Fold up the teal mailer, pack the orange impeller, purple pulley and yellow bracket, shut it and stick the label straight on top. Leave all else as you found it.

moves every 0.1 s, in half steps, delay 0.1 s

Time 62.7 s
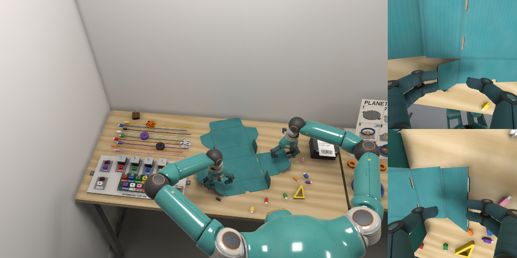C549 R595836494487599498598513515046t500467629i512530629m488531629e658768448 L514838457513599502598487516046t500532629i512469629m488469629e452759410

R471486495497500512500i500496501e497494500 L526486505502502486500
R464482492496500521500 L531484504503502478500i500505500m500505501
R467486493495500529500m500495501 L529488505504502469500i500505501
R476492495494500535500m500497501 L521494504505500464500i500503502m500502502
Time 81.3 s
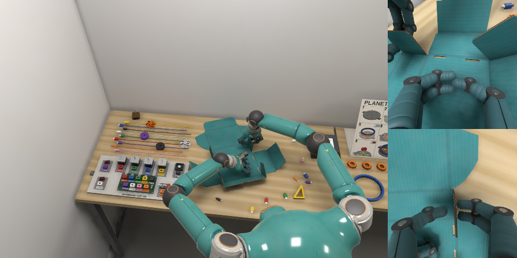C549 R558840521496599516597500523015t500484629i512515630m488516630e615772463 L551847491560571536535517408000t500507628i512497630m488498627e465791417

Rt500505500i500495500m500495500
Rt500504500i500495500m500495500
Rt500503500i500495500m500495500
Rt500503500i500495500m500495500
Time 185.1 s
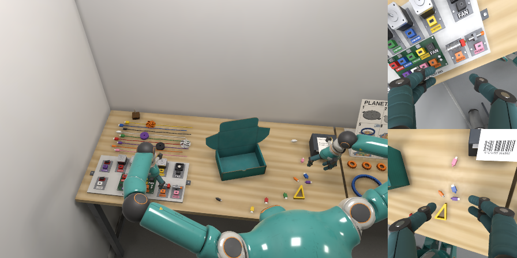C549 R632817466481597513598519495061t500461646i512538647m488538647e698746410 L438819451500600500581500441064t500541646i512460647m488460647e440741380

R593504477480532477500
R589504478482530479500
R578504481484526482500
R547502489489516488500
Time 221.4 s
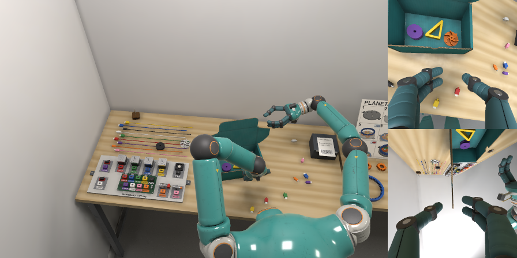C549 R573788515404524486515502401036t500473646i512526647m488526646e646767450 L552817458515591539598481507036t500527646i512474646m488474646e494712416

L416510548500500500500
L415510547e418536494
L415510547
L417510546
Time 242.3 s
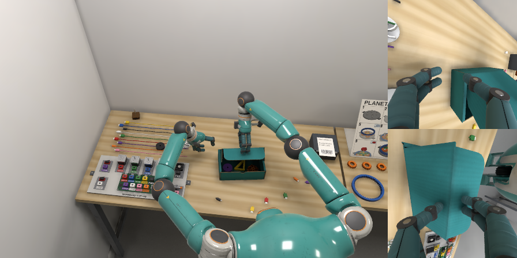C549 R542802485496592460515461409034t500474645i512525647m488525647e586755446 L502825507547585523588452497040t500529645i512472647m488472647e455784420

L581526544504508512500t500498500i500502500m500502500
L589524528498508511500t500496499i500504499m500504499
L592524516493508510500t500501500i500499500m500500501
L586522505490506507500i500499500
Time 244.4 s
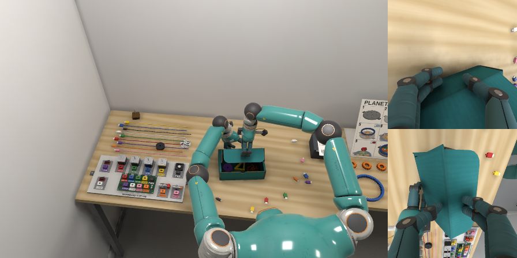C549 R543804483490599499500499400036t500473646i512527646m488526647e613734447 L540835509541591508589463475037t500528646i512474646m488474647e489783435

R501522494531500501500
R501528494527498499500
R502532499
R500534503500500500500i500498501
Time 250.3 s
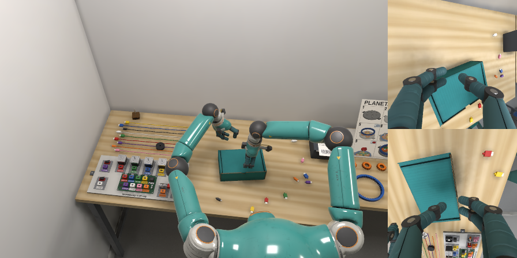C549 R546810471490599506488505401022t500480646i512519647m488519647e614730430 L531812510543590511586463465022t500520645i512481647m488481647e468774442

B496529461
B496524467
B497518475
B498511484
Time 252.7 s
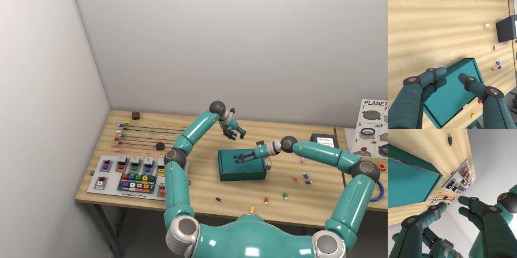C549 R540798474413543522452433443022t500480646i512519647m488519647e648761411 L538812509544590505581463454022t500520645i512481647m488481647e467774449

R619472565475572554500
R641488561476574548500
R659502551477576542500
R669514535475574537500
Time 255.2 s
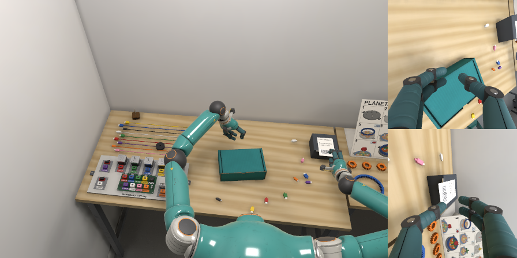C549 R647817476513542590506409542023t500480646i512520647m488520647e674771362 L538812509544590505581463454022t500520645i512481647m488481647e467773448

R506554518500502500500
R507548525
R507532535
R507518542
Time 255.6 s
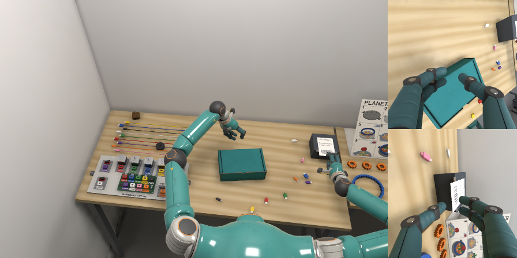C549 R648827480514542590506409542024t500479646i512520647m488520647e673779366 L538812509544590505581463454022t500520645i512481647m488481647e467773448

R505508539
R505504529
R502500516
hold
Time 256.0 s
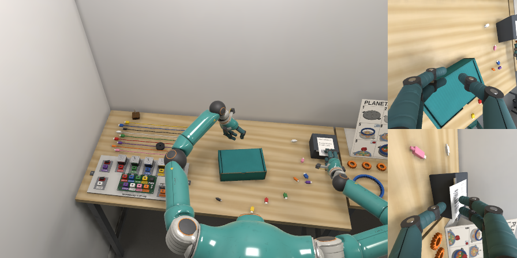C549 R650830489514542590506409542024t500479646i512520647m488520647e671784372 L538812509544590505581463454022t500520645i512481647m488481647e467773448

hold
Rt500505500i500496500m500496500
Ri500495500m500495500
Rt500505500i500495500m500495500
Rt500505500i500495500m500495500
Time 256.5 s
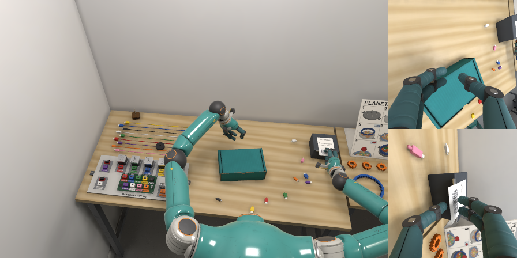C549 R650830489514542590506409542017t500483646i512517647m488517647e671784372 L538812509544590505581463454022t500520645i512481647m488481647e467773448

Rt500505500i500495500m500495500
Rt500505500i500495500m500495500
Rt500505500i500495500m500495500
Rt500505500i500495500m500495500
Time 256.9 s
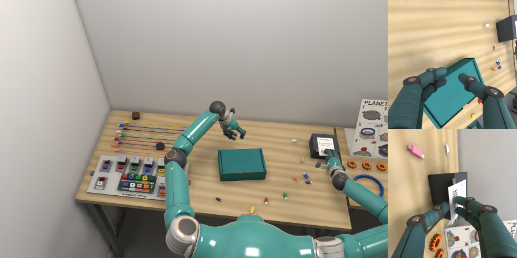C549 R650830489514542590506409542006t500489646i512511647m488511647e671784372 L538812509544590505581463454022t500520645i512481647m488481647e467773448

Rt500505500i500495500m500495500
Ri500495500m500497500
Rt500503498i500498498m500497498
Rt500506496i500496497m500495497
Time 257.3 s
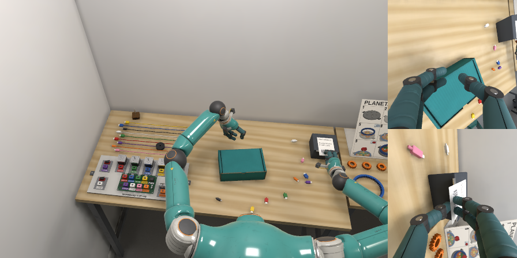C549 R650830489514542590506409542000t500491647i512508648m488509648e671784372 L538812509544590505581463454022t500520645i512481647m488481647e467773448

R501498502t500509495i500494496m500493496
R500486500m500493497
R500472497i500494498
R500456490t500507497e506458495
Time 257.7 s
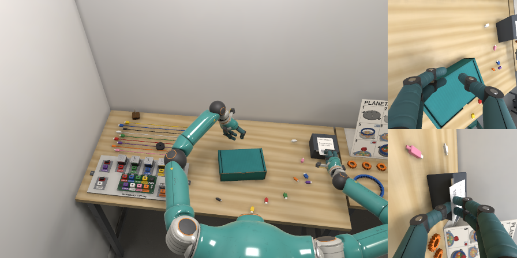C549 R650828489514542590506409542000t500494645i512508646m488508646e671782372 L538812509544590505581463455022t500520645i512481647m488481647e467773448

R498442484i500494498e509450488
R497436480t500505498
R496436478
R496436475
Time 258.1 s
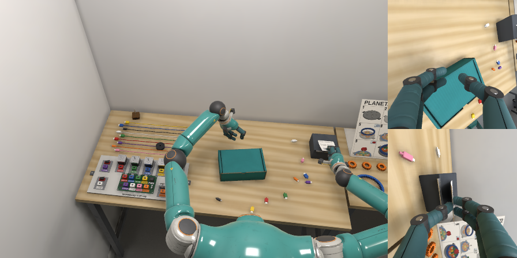C549 R649817486514542590506409542000t500494644i512507646m488508646e673774369 L538812509544590505581463454022t500520645i512481647m488481647e467774449

R498444477
R499466486
hold
hold
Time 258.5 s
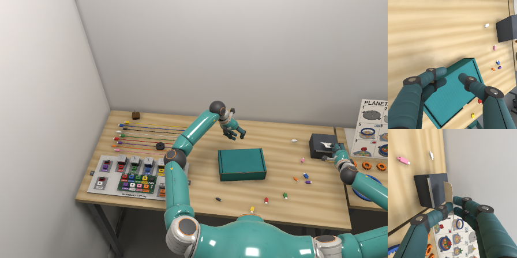C549 R649806481514542589506409542000t500494645i512507646m488508646e673765364 L538812509544590505581463454022t500520645i512481647m488481647e467774449

hold
hold
hold
R500500500
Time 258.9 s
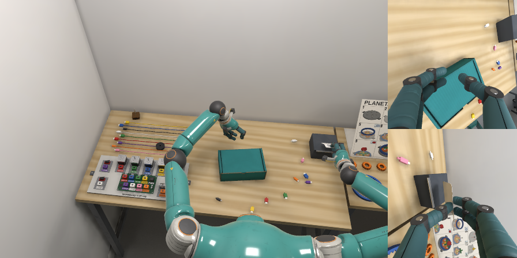C549 R649806481514542590506409542000t500494645i512507646m488508646e673765364 L538812509544590505581463454022t500520645i512481647m488481647e467774449

hold
hold
R482490519507492502500 L472500476497488490500t500495500i500506500m500505500
R461480537513480508500 L443502451494474479500
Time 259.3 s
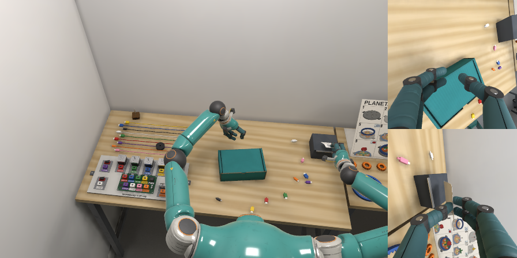C549 R648806482513542590506409541000t500494645i512507646m488508646e673766365 L538812509545589506581462455022t500520645i512481647m488482647e462775448

R440472550517472510500 L421504435492466473500t500495500i500506500m500506500
R432466556522468509500 L418502429490464470500t500495500i500506500m500506500
R427468556522466509500 L428502434489468473500t500495500i500506500m500506500
R423472551520464507500 L443502445490474477500t500495500i500506500m500506500
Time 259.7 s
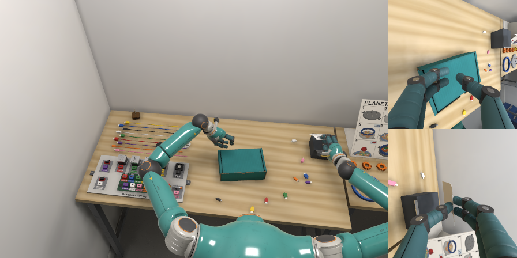C549 R635799493491529595505405530000t500494645i512507646m488508646e672773373 L522812495559579514580444479008t500514645i512488647m488488647e432782435

R418472544519460506500 L466502468495486486500t500495500i500506500m500506500
R415474537516460505500 Lt500495500i500505500m500505500
R413478531515458504500 L500500500t500497500i500502499m500501499
R410484523513456500500 Lt500496498i500504498m500504498
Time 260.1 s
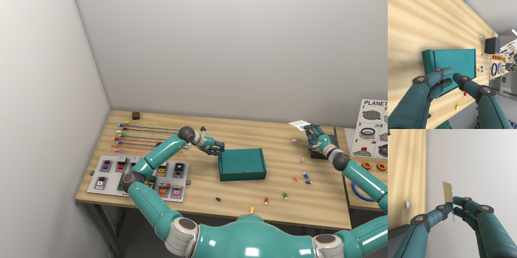C549 R615793503462516591502402518000t500494645i512507646m488508646e668776384 L516812489564575518577437488000t500508646i512494647m488494647e425783429

R405488514512456499500 Lt500492496i500507497m500507497
R402492506509454496500e466482558 Lt500488494i500510496m500510496
R402502496507452492500e463480558 Lt500492496i500508497m500508497
R404506490503450490500 Lt500499500i500502500m500501500
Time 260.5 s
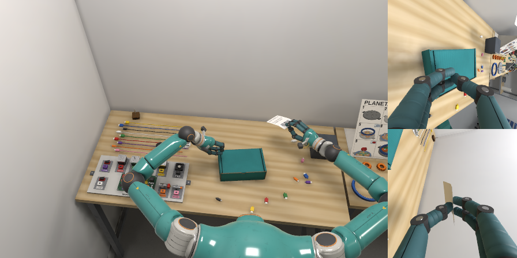C549 R594790505433510574495401509000t500494645i512507646m488508646e660772396 L516812489564575518577437487000t500504644i512498646m488498645e425783429

R407516483500450487500 L500504500i500501500
R410518478501450484500
R417526470497452482500
R426530466493452478500
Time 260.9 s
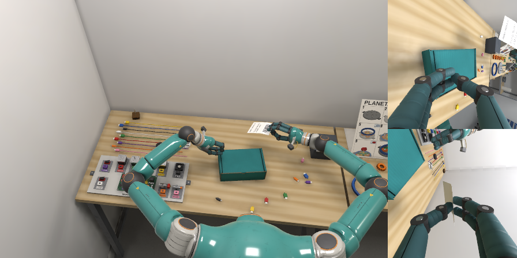C549 R573794501412517544483402504000t500494645i512507646m488508646e650767409 L516812489564575517577437487000t500506645i512497646m488497646e425783429

R437534463492454476500
R445536461491456474500
R455536464491460474500
R466528468492466476500
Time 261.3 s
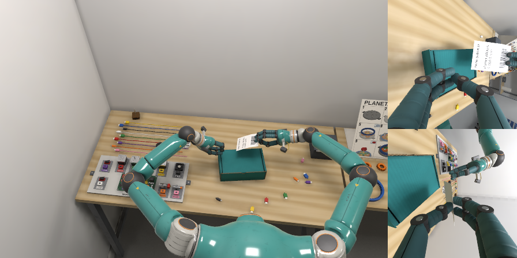C549 R559802492407536511464407501000t500494645i512507646m488508646e637763419 L516812489564575517577437487000t500506645i512497646m488497646e425783429

R480516480495480486500
R492506493499494496500
hold
hold
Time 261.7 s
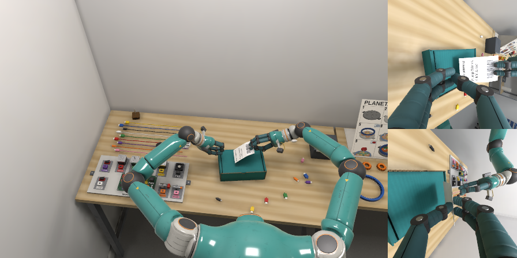C549 R555806488410544499456410499000t500494645i512507646m488508646e633762421 L516812489564575517577437487000t500506645i512497646m488497646e425783429

hold
hold
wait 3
Rt500505498i500493497
hold
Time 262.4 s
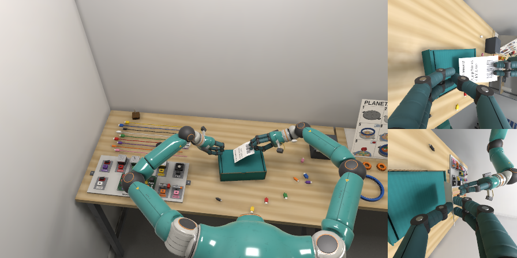C549 R555806488410544499456410499000t500494645i512507646m488508646e633762421 L516812489564575517577437487000t500506645i512497646m488497646e425783429

hold
hold
R496512501
R490526503500498500500
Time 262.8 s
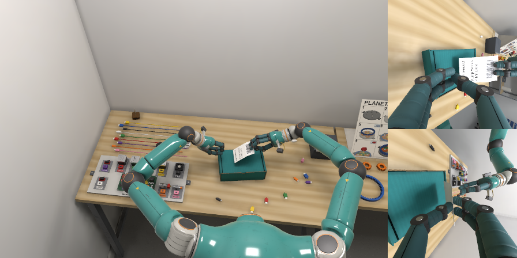C549 R555807488410544499456410499000t500494645i512507646m488508646e633763421 L516812489564575518577437487000t500506645i512497646m488497646e425783429

R488532504
R490532503497498500500
R493534500498498497500
R498534501500500493500
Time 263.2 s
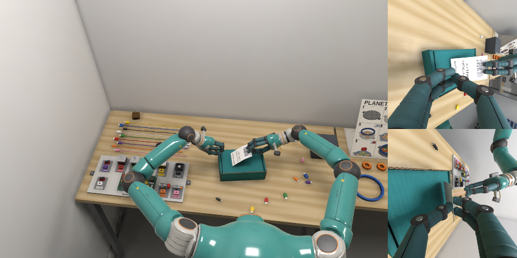C549 R553813489410544497456410499000t500494645i512507646m488508646e630766423 L516812489564575517577437487000t500506645i512497646m488497646e425783429

R504532502502500483500
R508530501502500473500
R507526500501500469500
R507524500500502470500
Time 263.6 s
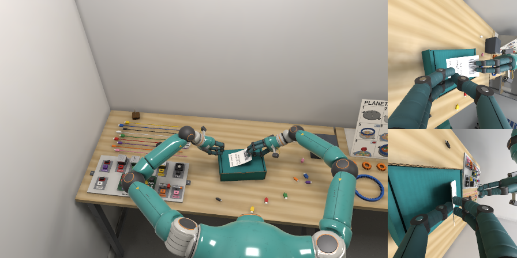C549 R554821489419559497441419498000t500494645i512507646m488508646e627763425 L516812489564575518577437487000t500506645i512497646m488497646e425783429

R503514500498500481500
R501504502500500493500
hold
hold
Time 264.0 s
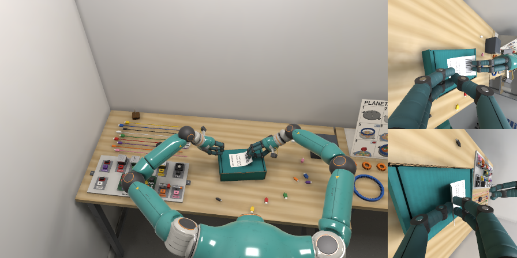C549 R555823489425566497434425499000t500494645i512507646m488508646e625761425 L516812489564575517577437487000t500506645i512497646m488497646e425783429

R500498500
hold
hold
hold
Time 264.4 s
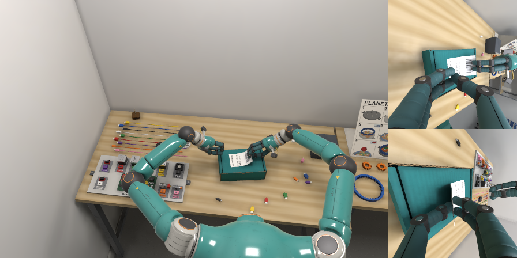C549 R555823489425566497434425499000t500494645i512507646m488508646e625761425 L516812489564575517577437487000t500506645i512497646m488497646e425783429

hold
hold
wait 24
L519506498495498514500
L539514495491496527500
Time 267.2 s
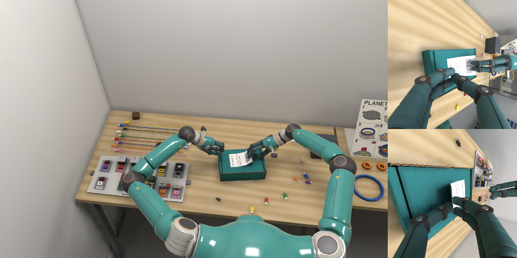C549 R555823489425566497434425499000t500494645i512507646m488508646e625761425 L516813489563576517578438488000t500506645i512497646m488497646e427782431

L554518495488494537500
L556522495487494540500
L550530497489494536500
L542542496493496528500
